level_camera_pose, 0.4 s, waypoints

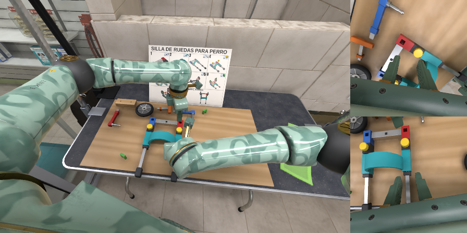R 21 479 254, -2 83 56, 100 0 3, 28. L 13 477 407, 0 100 -1, 21 -1 -98, 36. Base. Head 22 50. Camera 598, 0 77 64, 100 0 0
R505620313498583556600500503028 L503619352500600499521499402036 B500500500 E500500

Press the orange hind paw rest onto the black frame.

B546451574 E499500
